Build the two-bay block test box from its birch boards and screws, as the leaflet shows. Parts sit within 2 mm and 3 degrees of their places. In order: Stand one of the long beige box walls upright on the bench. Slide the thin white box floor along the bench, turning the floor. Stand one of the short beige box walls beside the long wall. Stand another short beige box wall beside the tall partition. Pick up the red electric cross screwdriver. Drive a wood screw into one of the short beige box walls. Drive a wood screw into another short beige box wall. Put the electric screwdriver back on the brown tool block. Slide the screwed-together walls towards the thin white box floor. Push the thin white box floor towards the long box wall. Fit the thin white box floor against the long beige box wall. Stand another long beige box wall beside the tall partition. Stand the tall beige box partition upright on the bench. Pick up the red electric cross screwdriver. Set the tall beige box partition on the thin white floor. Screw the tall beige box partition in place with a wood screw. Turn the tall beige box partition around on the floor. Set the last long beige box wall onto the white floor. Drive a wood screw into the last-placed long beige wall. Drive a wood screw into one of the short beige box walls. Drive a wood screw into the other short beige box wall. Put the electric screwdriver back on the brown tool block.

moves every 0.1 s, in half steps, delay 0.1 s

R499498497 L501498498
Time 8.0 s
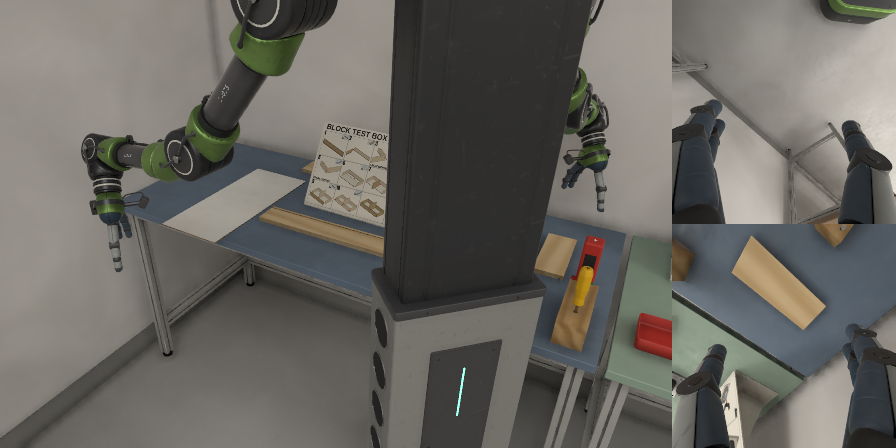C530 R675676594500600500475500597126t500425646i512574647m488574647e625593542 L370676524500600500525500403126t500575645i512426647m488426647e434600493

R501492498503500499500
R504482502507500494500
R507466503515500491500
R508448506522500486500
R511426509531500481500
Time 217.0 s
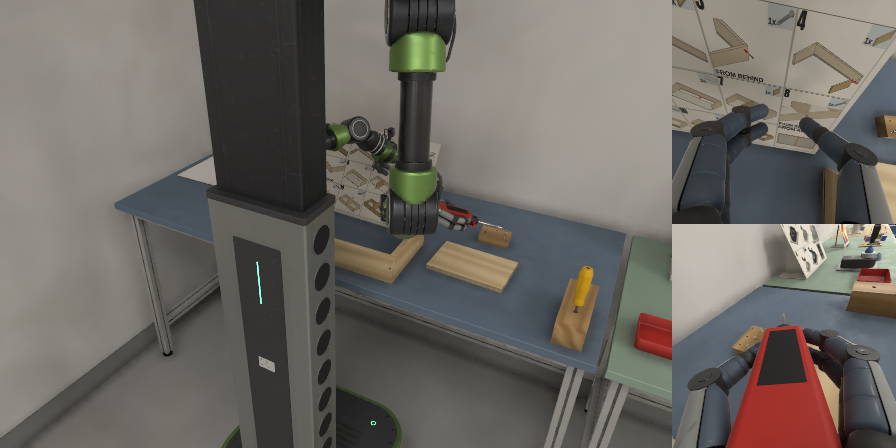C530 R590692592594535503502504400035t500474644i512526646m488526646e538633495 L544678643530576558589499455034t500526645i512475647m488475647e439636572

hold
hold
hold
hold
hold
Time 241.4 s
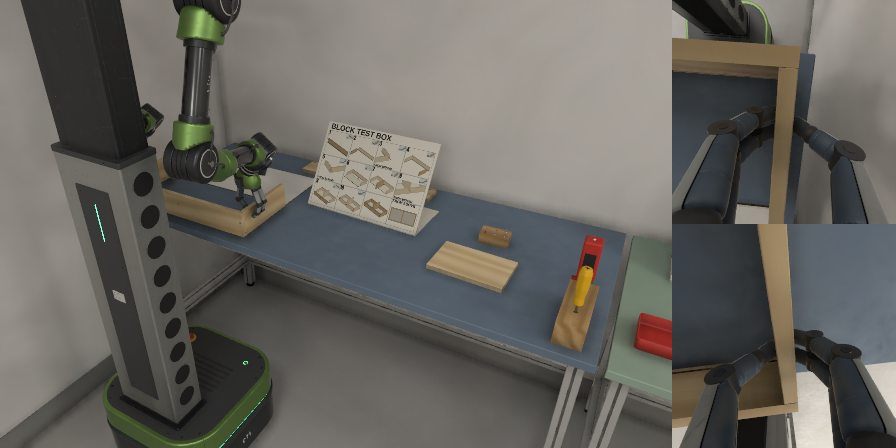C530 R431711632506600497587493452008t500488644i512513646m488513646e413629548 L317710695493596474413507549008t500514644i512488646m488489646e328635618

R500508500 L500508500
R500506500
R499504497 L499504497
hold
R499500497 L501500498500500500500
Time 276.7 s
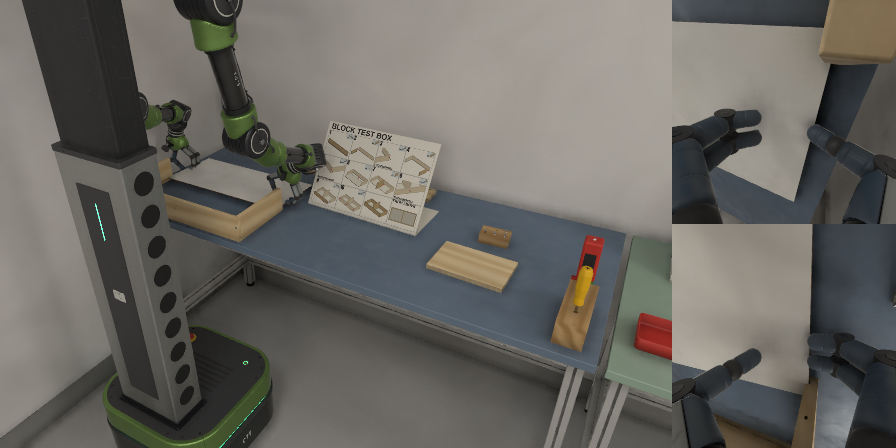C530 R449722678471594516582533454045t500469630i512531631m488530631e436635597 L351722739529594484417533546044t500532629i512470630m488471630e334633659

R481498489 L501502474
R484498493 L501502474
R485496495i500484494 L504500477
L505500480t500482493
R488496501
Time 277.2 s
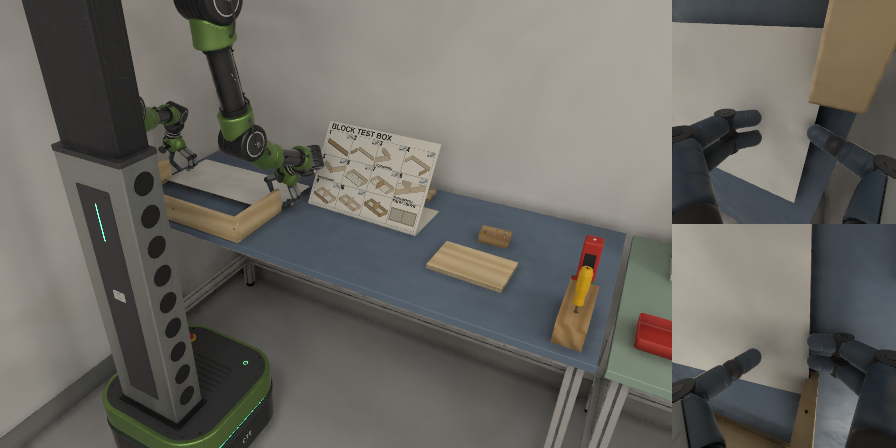C530 R447722675471594516582533454045t500469630i512530630m488530631e435635594 L349722736529594484417533546044t500532629i512470630m488471630e333634656

L508502486
hold
hold
R492496503 L507500490
R495496502 L503500493
R498496499 L500500496t500482493
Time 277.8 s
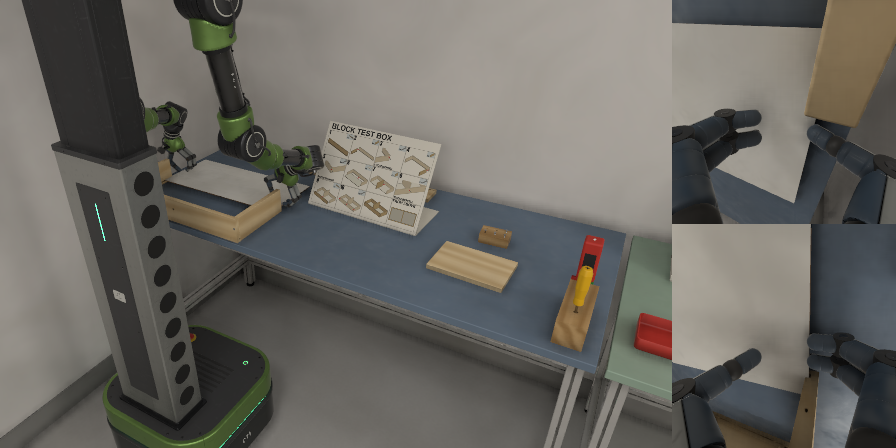C530 R447722675471594516582533454044t500469630i512530630m488529630e435635595 L348722735529594484417533546043t500531629i512470630m488471630e333634655

R501496498 L496500498
R504494495 L493498501t500484494
R505490494i500488496m500490496 L490494502
R504482495i500491497m500492497 L491486500t500489496
R504474495i500498499m500501501 L494476499t500498499
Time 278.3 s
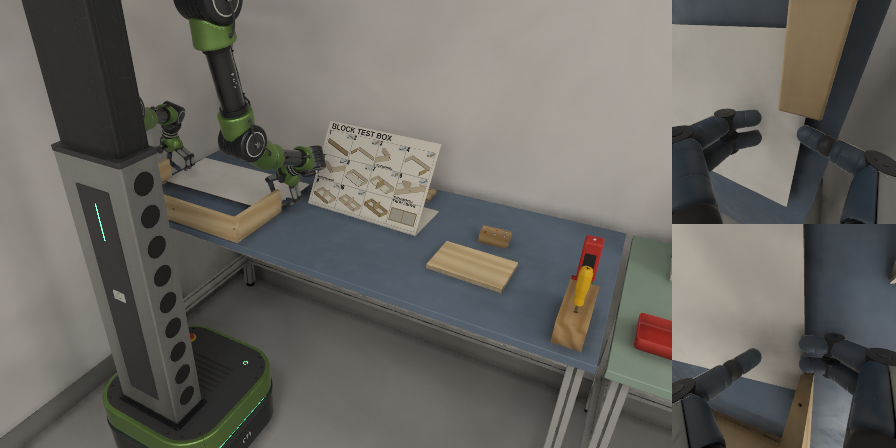C530 R449721674470594516582534455032t500469630i512518626m488519627e435635594 L346721736530594484418534545028t500516624i512470630m488471630e333634656

R503468497i500509504m500509504 L498468499t500512504
R501464498i500512504m500511504 L503464497t500514505
R498466499m500508502 L507464494t500511503
R496470500i500505501 L507470494
R496480500 L506480496
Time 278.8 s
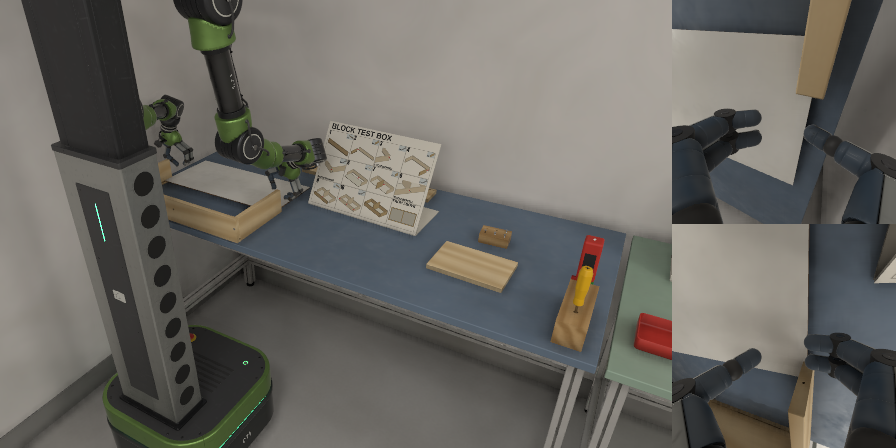C530 R449714674470594516582534455043t500469630i512529630m488529631e433636592 L347714736530594484418534545042t500530629i512470630m488471630e332635654

L503490497
hold
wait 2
Rt500494506i500506506m500506506 L499498497
Rt500480514i500519514m500519514
Rt500466515i500534515m500534515
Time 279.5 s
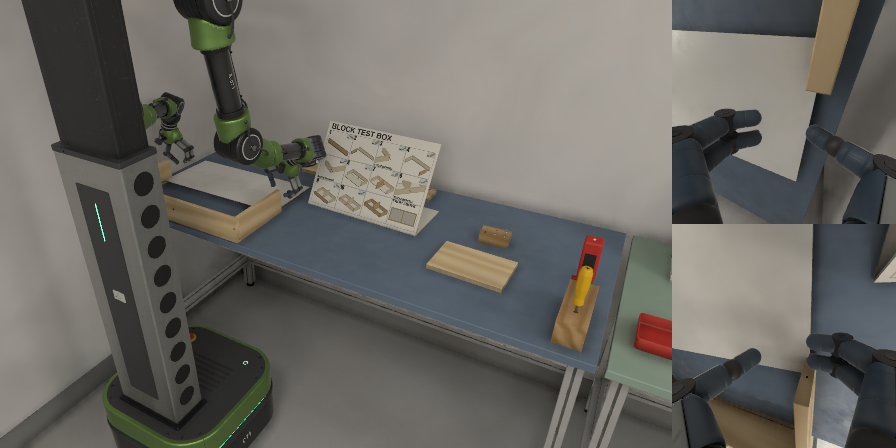C530 R448713674470594516582534455052t500465634i512533634m488534635e433636591 L347713736530594484418534545043t500530629i512470630m488471630e332635654

Rt500467509i500536509m500536509
Rt500480503m500523502
Rt500489499m500510499
Ri500503500
hold
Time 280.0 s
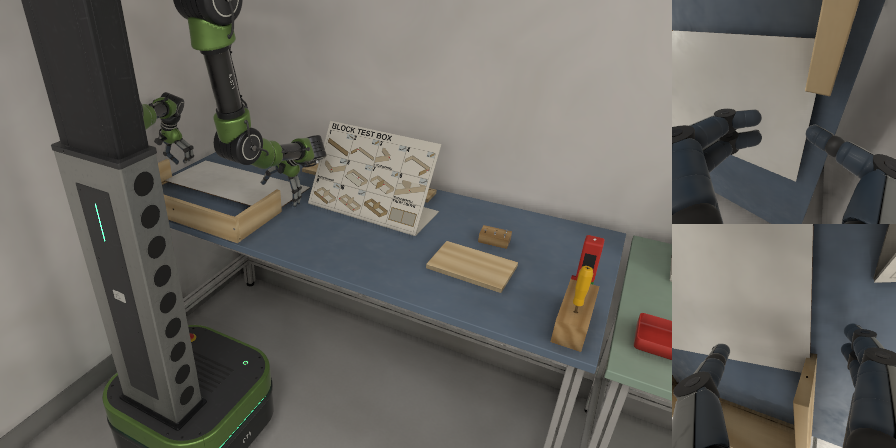C530 R448713674470594516582534455126t500427646i512573647m488573647e433636591 L347713736530594484418534545043t500530629i512470630m488471630e332635653

R499496497t500504500i500496500m500495500 L503496499t500505503i500496503m500495503
R495478496501498498500t500512500i500488500m500487500 L513488506502492496500t500513514i500487514m500487514
R491456491501496498500t500512500i500489500m500488500 L527476512504482491500t500521516i500485515m500484515
R481428485503490497500t500511500i500490500m500489500 L547462523506466483500t500523511i500476511m500476511
R469406477504484495500t500511500i500490500m500488500 L562452532508454477500t500520504i500481504m500482504
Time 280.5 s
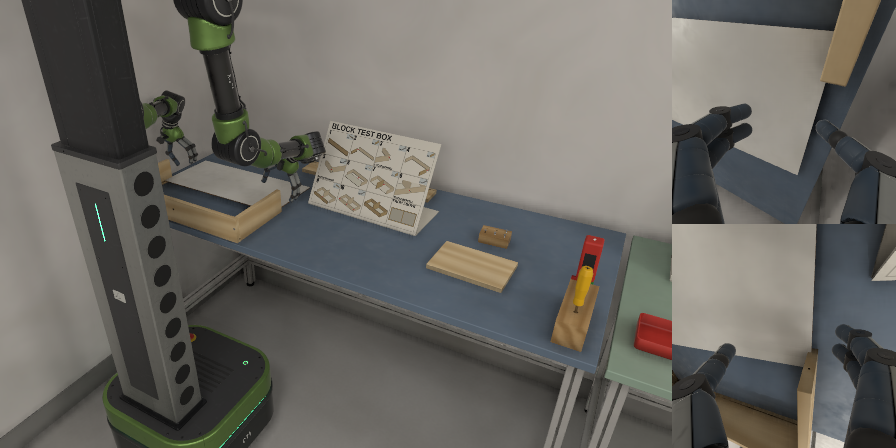C530 R447707673471594516584534457105t500439646i512561647m488559647e431636588 L351710738536593488415537538083t500552645i512451646m488451646e333635654

R452390465508476493500t500511500i500490500m500488500 L578446542508442473500i500486501m500486501
R438384457509468489500t500511500i500490500m500488500 L588446548507432470500
R427388447512462488500t500511500i500490500m500488500 L589446551504426467500
R416392443512456488500t500511500i500489500m500488500 L587448550501424468500t500501500
R409400435515452487500t500511500i500489500m500488500 L580452547497424468500
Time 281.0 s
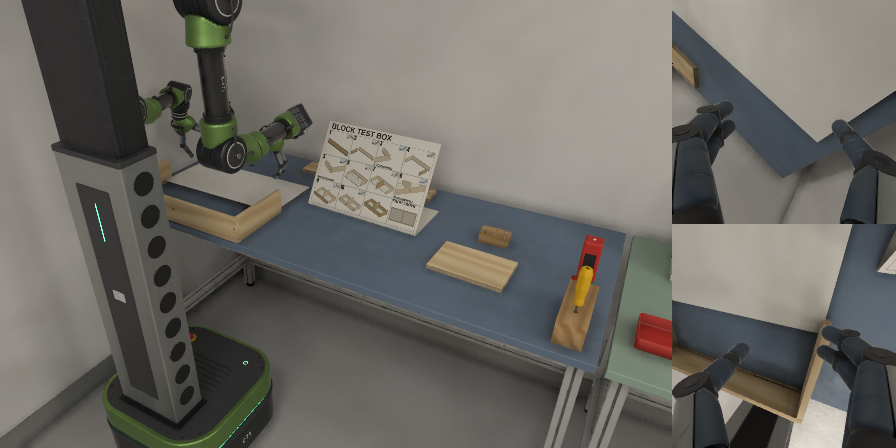C530 R434683664475595517594528480070t500456646i512546647m488541647e423636576 L370699749554583516417555497109t500564645i512438647m488438647e335634657

R403406432517450488500t500512500i500489500m500488500 L575454543494424469500
R399412428518448489500t500512500i500488500m500495500 L568456539492422470500
R397418427518446489500t500505500i500489500m500495500 L564458533488422473500
R394424424520444489500t500504500i500494500m500496500 L558462528485422476500
R392430423522444490500t500504499i500498499m500497499 L554464522480424476500
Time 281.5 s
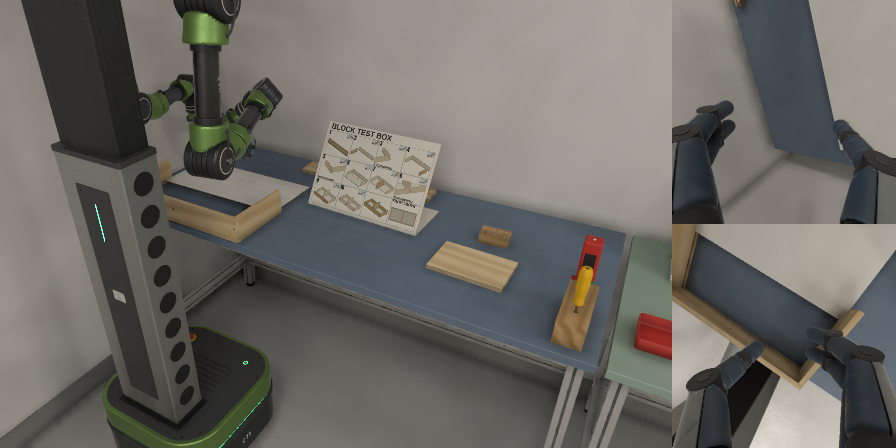C530 R413664650478595521596518520044t500469646i512530647m488530647e420634560 L385689758553573543446568451109t500564645i512438647m488438647e338633661

R389436419523442493500t500511497i500494498m500493498 L549470513477424479500
R388442419524442495500t500501500i500498500m500499500 L546474505474424480500
R386450418526440496500t500497501 L544478496471426482500
R384462417527440499500 L541480488467426485500
R385482415526440501500 L540484479462428487500
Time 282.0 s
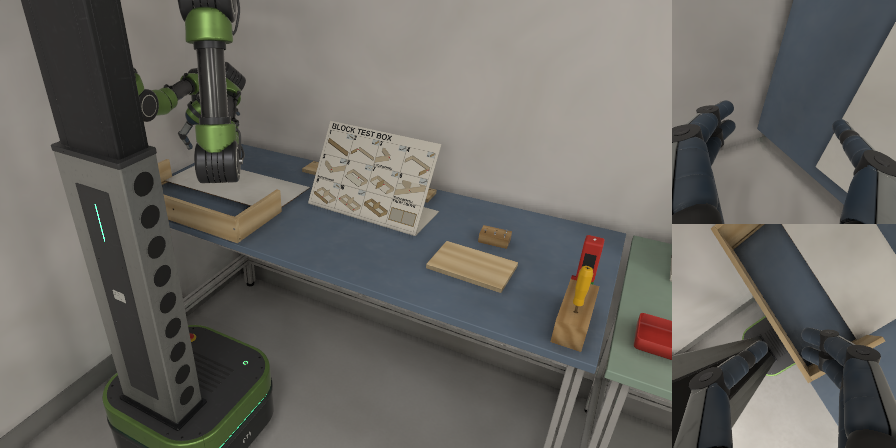C530 R389652633473592528579505561039t500472646i512528647m488527646e432630548 L395684760535577554493559420109t500564645i512438647m488438647e342631665

R389502419523444502500 L540486470460428491500
R402528430521450503500 L539488458457430494500
R421548442519460502500 L536488448453432497500
R444558459514470504500 L536488439452434500500
R464556473507482503500 L538488430448436503500
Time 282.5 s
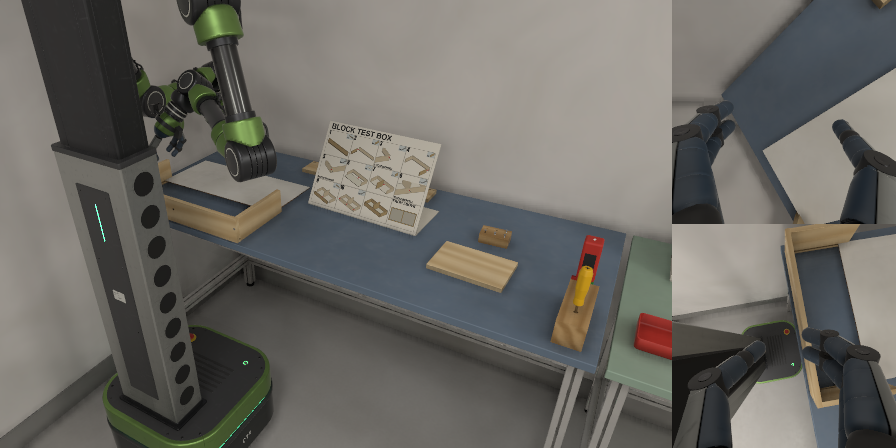C530 R369657619462587531554494584040t500471646i512528647m488527646e450628550 L403682751513591539540531414109t500564645i512438647m488438647e347629668

R481540485504490502500 L541486420447438507500
L539486412445440510500
L538490412446446513500
L533494418450454513500
L526500433460464511500
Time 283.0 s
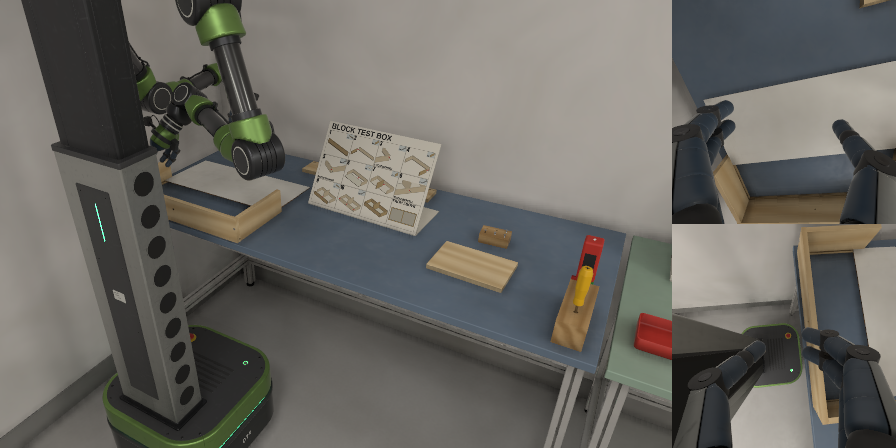C530 R367662617460586531551493586040t500471646i512528647m488527646e452627550 L411680732496600503573505432109t500564645i512438647m488438647e353627671

R498500499 L519504449470474508500
L509502469482484505500
hold
hold
L499500497
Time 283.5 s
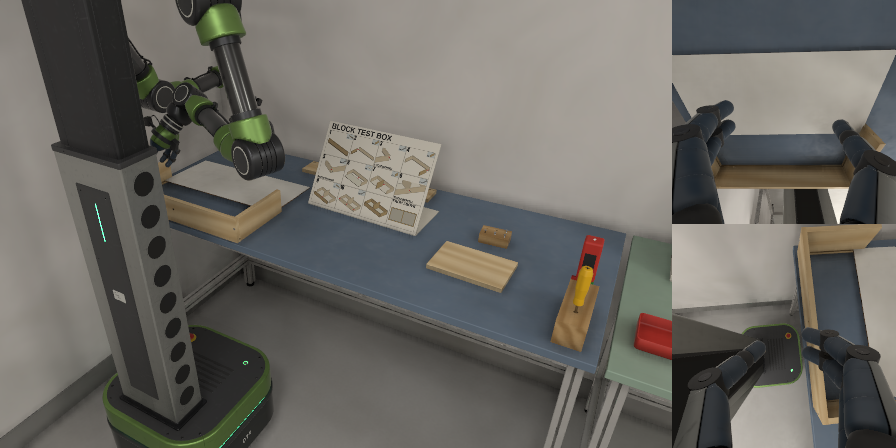C530 R367662617460586531551493586040t500471646i512528647m488527646e452627550 L414681725493599488581499441109t500564645i512438647m488438647e354626671

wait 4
R496500498
hold
hold
hold
B501500500
B508501499
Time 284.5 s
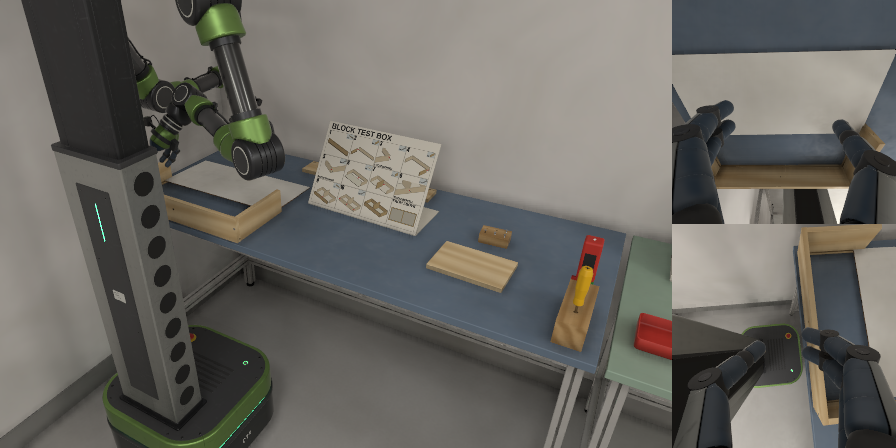C530 R367663617460586531551493586040t500471646i512528647m488527646e452627550 L414681725493599488581499441109t500564645i512438647m488438647e354626671

B521503498
B534505497
B540505496
B539505496
B530504497
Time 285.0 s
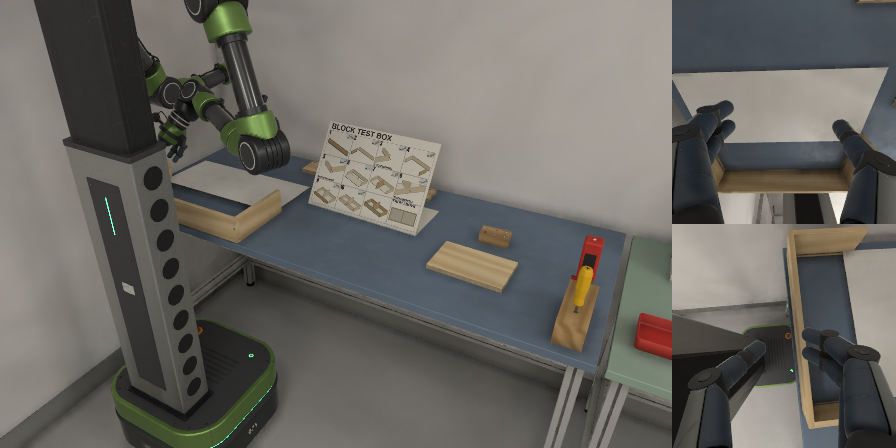C530 R372663631461586531552493585040t500471646i512528647m488527646e458627565 L421681739493599489580499441109t500564645i512438647m488438647e362626687

B516502499
hold
hold
hold
hold
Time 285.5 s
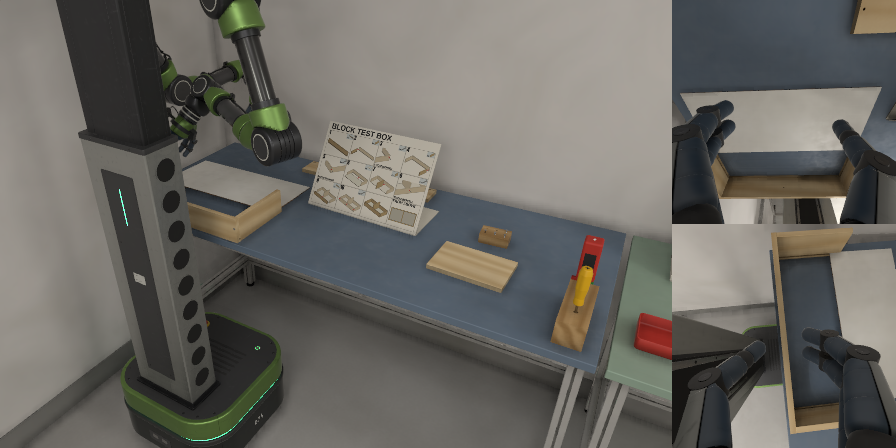C530 R374662636461586532552492585040t500471646i512528647m488527646e460627569 L423680743493599489580499440109t500564645i512438647m488438647e363626690

hold
hold
hold
hold
hold
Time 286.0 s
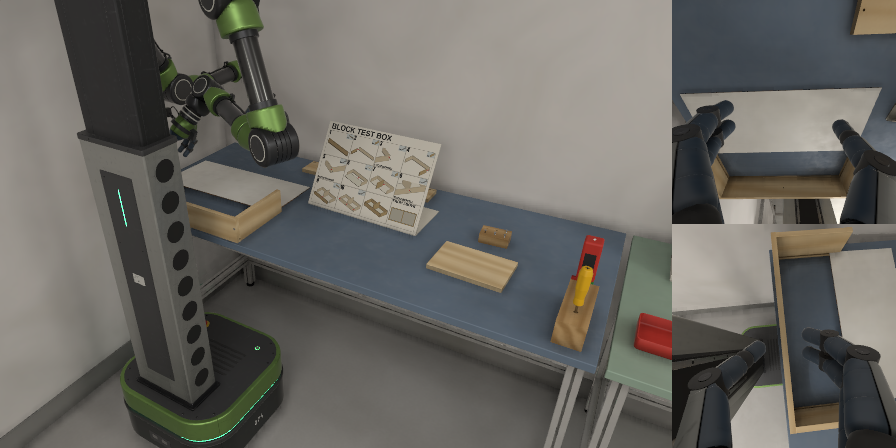C530 R375663638460586531552493585040t500471646i512528647m488527646e460627569 L424681745493599488580499440109t500564645i512438647m488438647e363626691

hold
hold
hold
R500502500 L500502500
R498510499e500510500 L498508499e500510500
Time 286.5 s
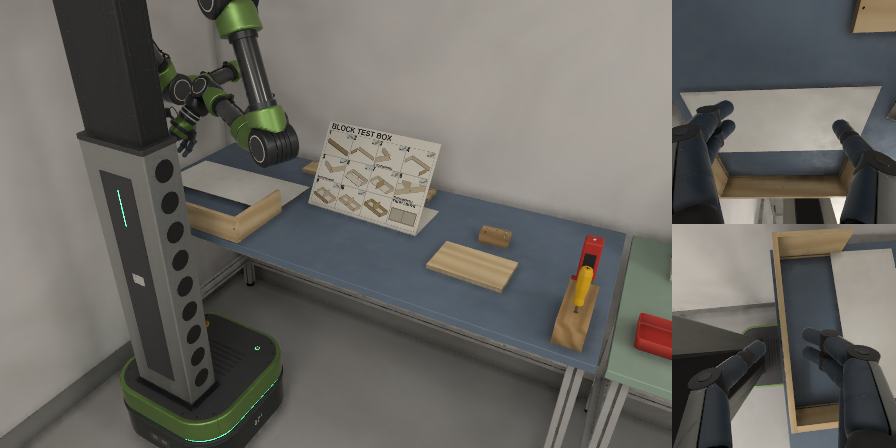C530 R375663637461586531552493585040t500471646i512528647m488527646e460627568 L424681744493599489580499440109t500564645i512438647m488438647e363626691

R497522497e500524500 L497522497e500524500
R497538497e500540500 L497538497e500540500
R499554497e500548500 L499552497e500548500
R498564499e499552497 L498562499e502552501
R500560500e499552497 L500560500e502552501
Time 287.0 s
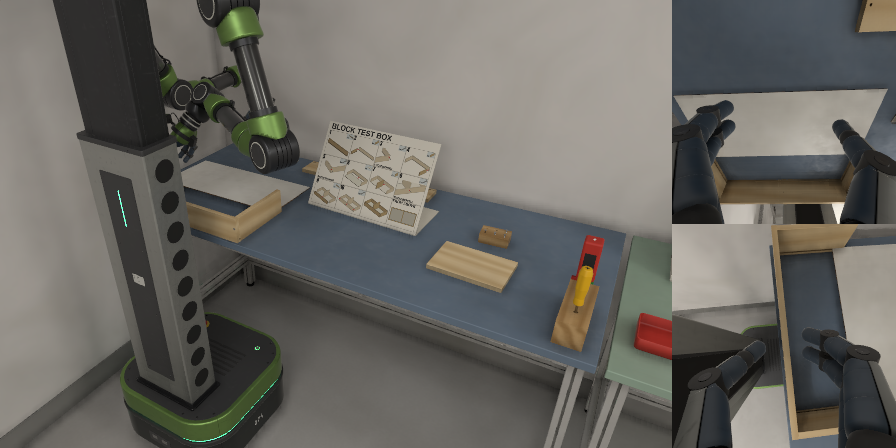C530 R375670637461586531552493585040t500471646i512528647m488527646e460635568 L424688744493599489580499440109t500564645i512438647m488438647e363634690

R498554499e498552499 L498554499e500552500
R499550497e500552500 L498550499e500550500
R499550497e500552500 L499548497e500550500
R499552497e500552500 L498550499e502550501
R498552499e498552499 L500550500e502550501
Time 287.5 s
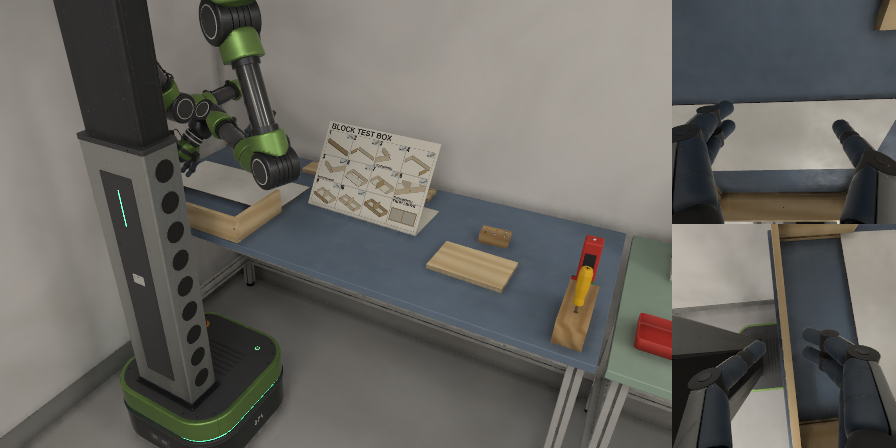C530 R375682637461586531552493585040t500471646i512528647m488527646e460646568 L424700744493599488580499440109t500564645i512438647m488438647e363645690

R498550499e498552499 L500550500e502550501
R498550499e498552499 L498548499e500550500
R498546499e500552500 L499546497e500552500
R499538497e497554501 L499536497e500552500
R499524497e497538501 L499522497e500536500
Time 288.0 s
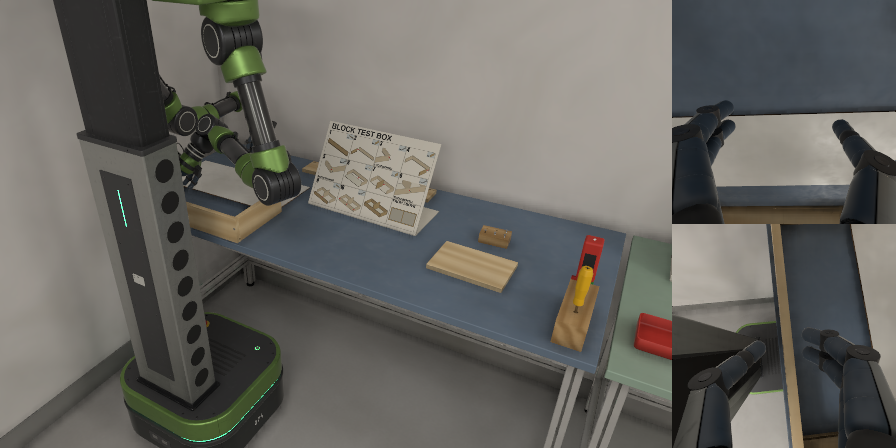C530 R375693637461586531552493585040t500471646i512528647m488527646e460657568 L424711744493599489580499440109t500564645i512438647m488438647e363656690

hold
R498502499 L498502499
hold
hold
R494510504 L496506498503500499500
R488522508 L495512498503500497500
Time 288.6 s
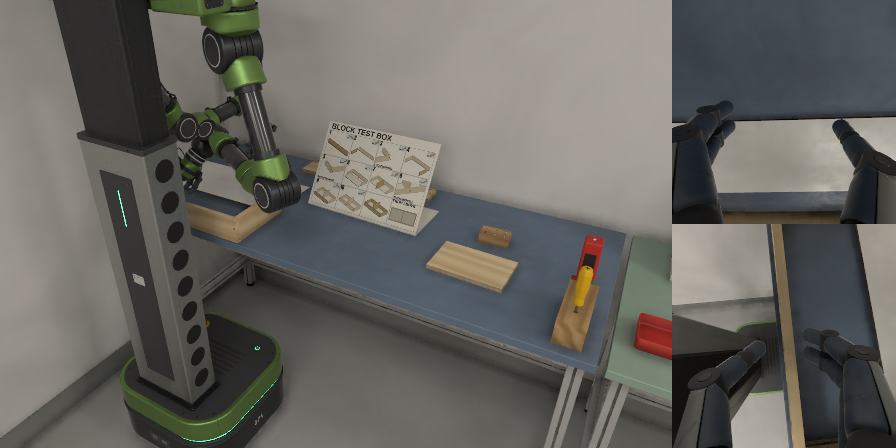C530 R375695637461586531552493585040t500471646i512528647m488527646e460660569 L424713744493599489580499440109t500564645i512438647m488438647e363659690

R481536513500498500500 L490520498506498496500
R477548516 L489526500509498495500
R474556519 L489532500510498493500
R473558521500498500500 L489534500510498493500
R473558521 L491530500509498495500
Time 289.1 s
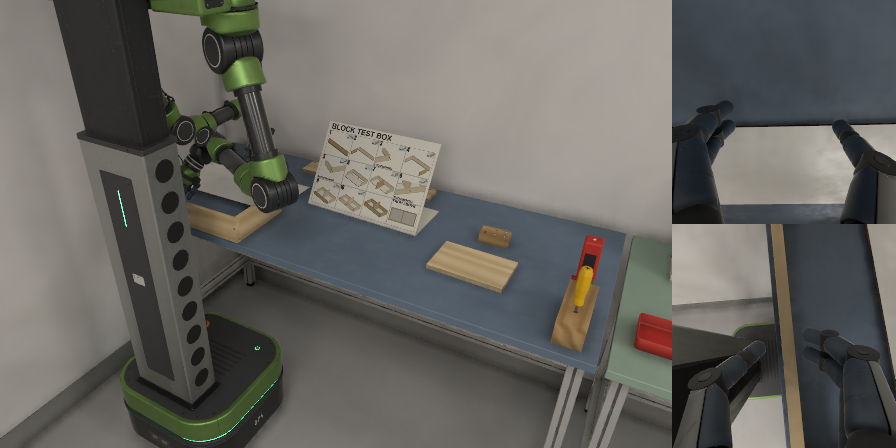C530 R371704640460587531551493586040t500471646i512528647m488527646e457662573 L422718744496600494581499441109t500564645i512438647m488438647e360661687

R474554519 L492526499506498496500
R477548516 L496520498
R481542513 L498512499
R484534510 L499506497
R488524508
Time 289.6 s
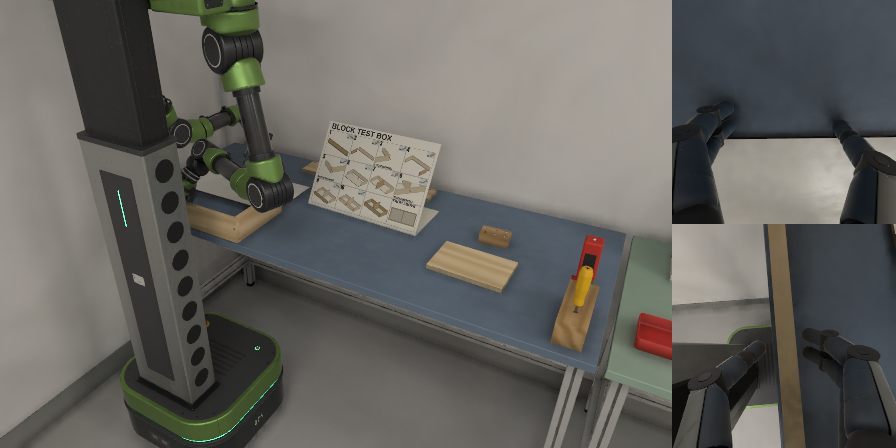C530 R366715644460587530550493586040t500471646i512528647m488527646e453664578 L421723744498600497581500442109t500564645i512437647m488438647e359662685

R491514505
hold
R498502499
Rt500505500i500495500m500496500
Ri500494500m500495500
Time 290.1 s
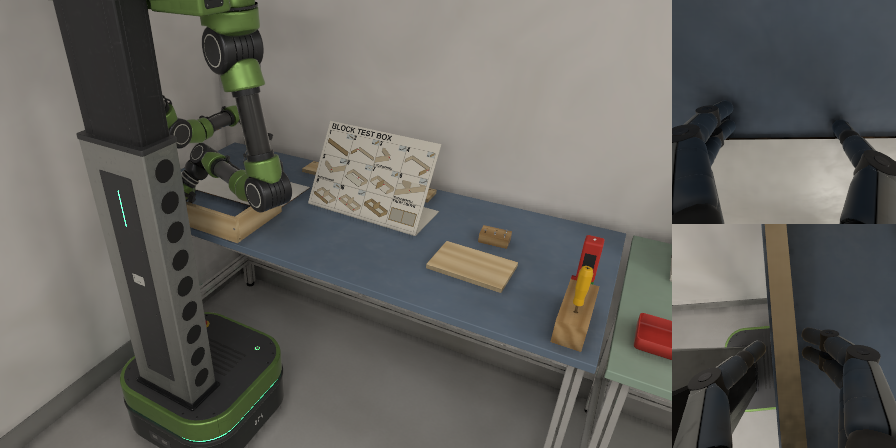C530 R364718645460586530550493586040t500471646i512528647m488527646e452665579 L421723744498600497581500442110t500564645i512437647m488438647e359662685

Rt500506500i500494500m500495500
Rt500506500i500494500m500495500
Rt500505500i500494500m500495500
Rt500506500i500494500m500495500
Rt500506500i500494500m500495500
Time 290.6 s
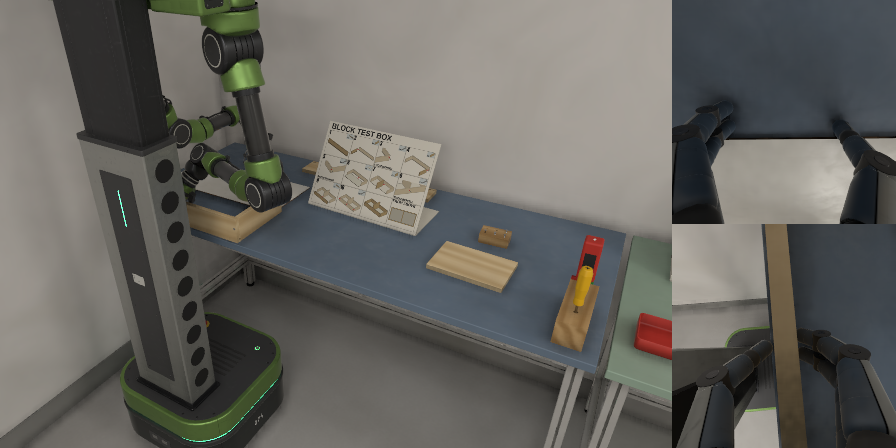C530 R365718645460586530550493586022t500480646i512518647m488520646e453665579 L421723744498600498581500442110t500564645i512437647m488438647e359662685

Rt500506500i500494500m500495500
Rt500506500i500494500m500495500
Rt500501500i500499499m500495500 Li500499500
Rm500495500
Rt500510496i500490497m500494498
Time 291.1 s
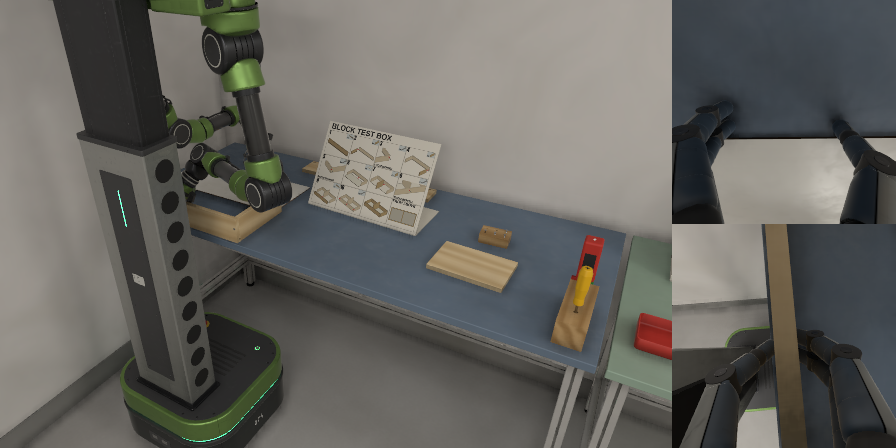C530 R365718645460586530550493586011t500486646i512514647m488513647e453665579 L421723744498600497581500442110t500564645i512437647m488438647e359662685

Rt500526487i500478491m500483492
Rt500538475i500468483m500472484
Rt500540471i500466480m500469482
Rt500538472
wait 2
Rt500538473 L497502497i500500499
L496502494
L494502489
R500498500 L491500485
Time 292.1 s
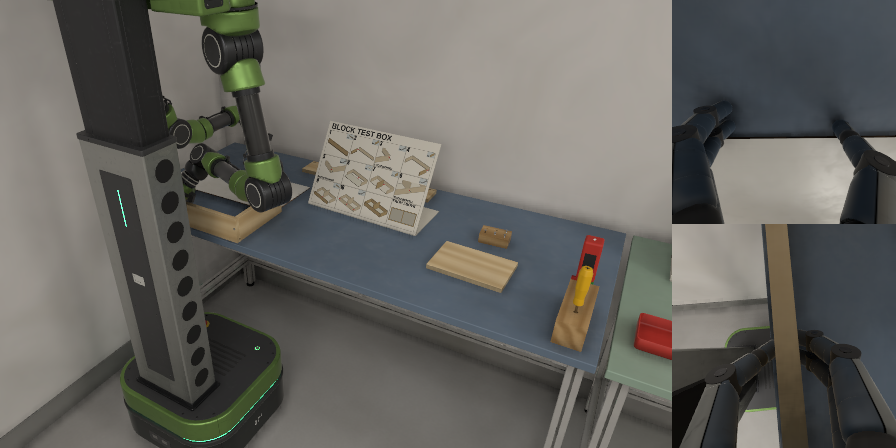C530 R364718645460586531551493586008t500488645i512513647m488512646e453665579 L421723743498600497581500442110t500564645i512436646m488437646e358662684

R501498503 L489500482i500501501
R504498506 L489500482
R505498509 L489500480
R507498514 L488500479
R510498518 L487502476
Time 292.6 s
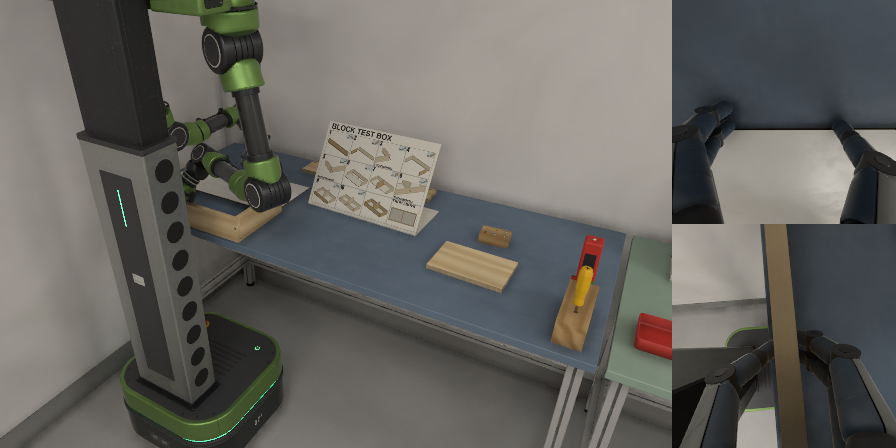C530 R365718646460587530550493586008t500487645i512512646m488512646e452665579 L419723740499600498582500443111t500564645i512437646m488437646e356664681

R512498521 L485502476
R513498524i500468482m500471483 L484504473
R513498525 L485504471
R514498528 L483504470
R514500528 L483506470
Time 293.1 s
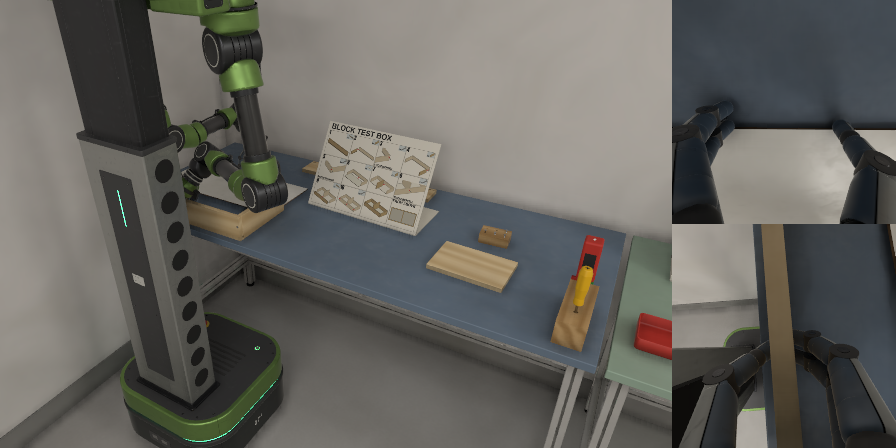C530 R367718649460587529550494586008t500485645i512511646m488510646e450665579 L417723737499600498582500443110t500564645i512437647m488436646e354665677

R513500525 L484506473
R512500523 L485506476
R511500520 L486508478
R509498519 L489508482t500499501m500501501
L491508485
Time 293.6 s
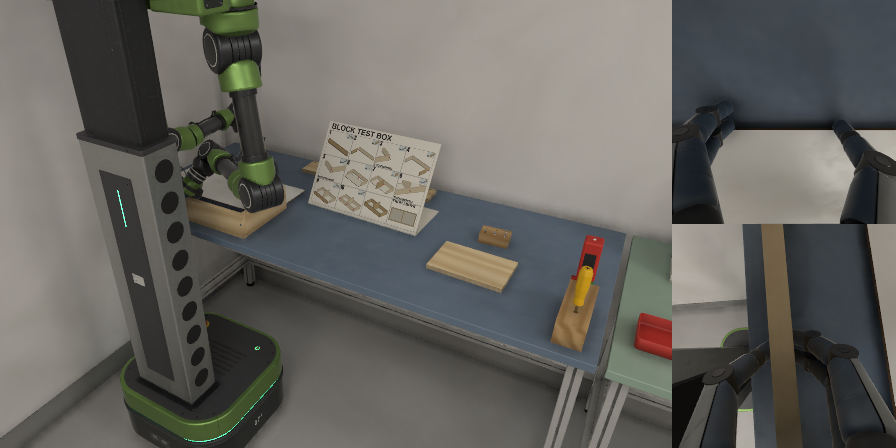C530 R369718652460587529550494586008t500485645i512510646m488510646e448666579 L415723734499600498582499443111t500565645i512437647m488437646e351666674

hold
hold
Lm500502500
hold
hold
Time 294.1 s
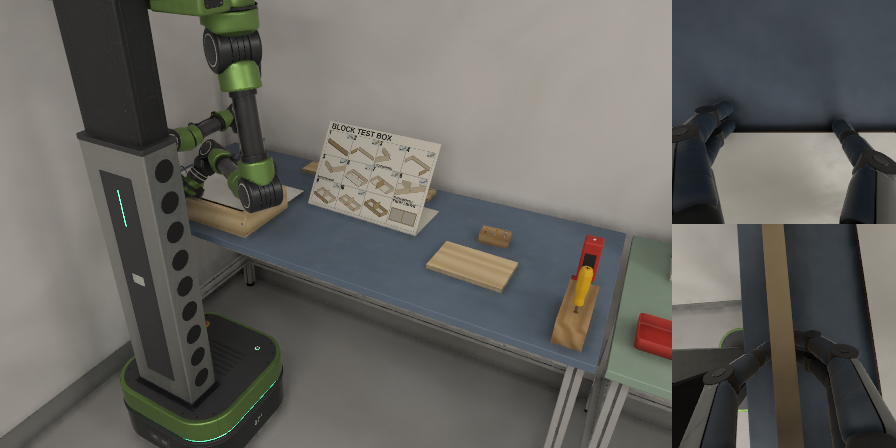C530 R369718653460587530550493586008t500486645i512511646m488510646e447666579 L414723733499600497582499442110t500564646i512437646m488438647e351666674

hold
Ri500468481
L497502497m500499500
L493502490
L491502485t500500499
L487502476
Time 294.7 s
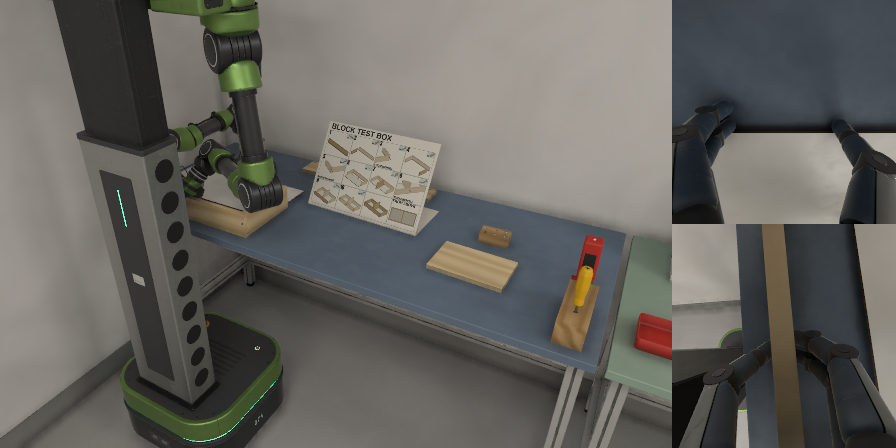C530 R369718653460587530550493586008t500486645i512511646m488510646e447666579 L414723732498600497582500442110t500564646i512437646m488437647e351667673

L483502470
L479500464
L476500461
L475500458
L475500458i500502501
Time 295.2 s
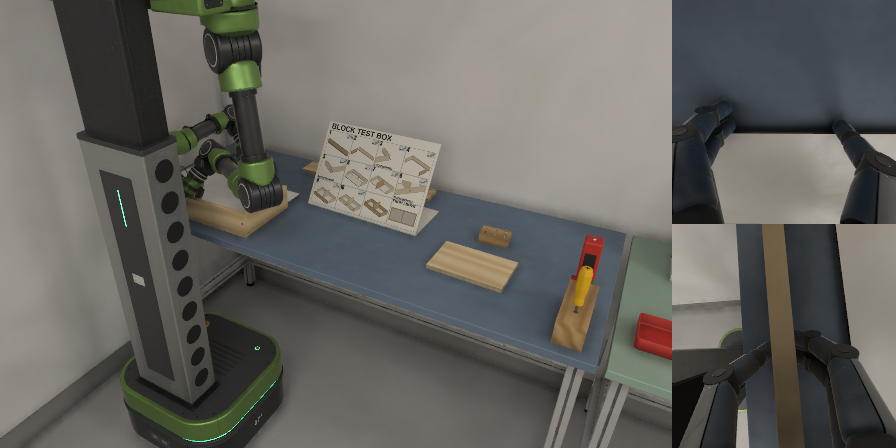C530 R369718653460587530550493586008t500486645i512511646m488510646e447666579 L410723725498600497582500442111t500564645i512436646m488437647e346668666

L475500458t500499501
L475500458
L475500458
L477500459
L478500462
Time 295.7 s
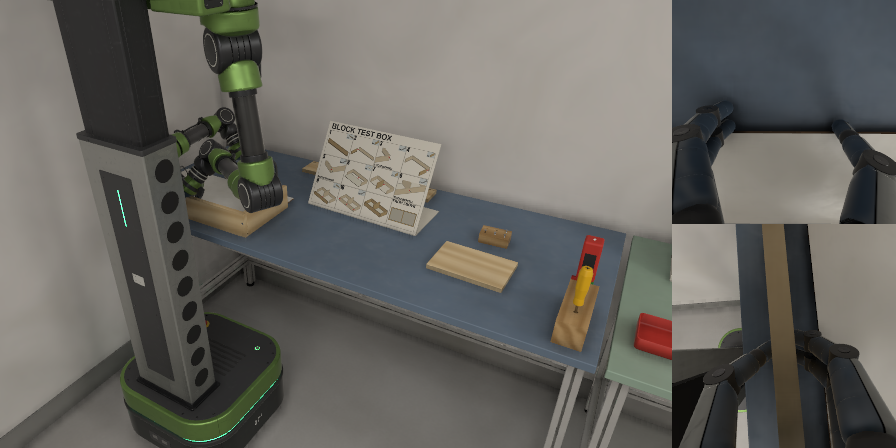C530 R370718654460587530550493586008t500486645i512511646m488511646e447666579 L405723716498600497581500442110t500564646i512437647m488437647e340669658

R500498500 L479500464i500501500
L481500469
L484500473
L488500479
L490500482
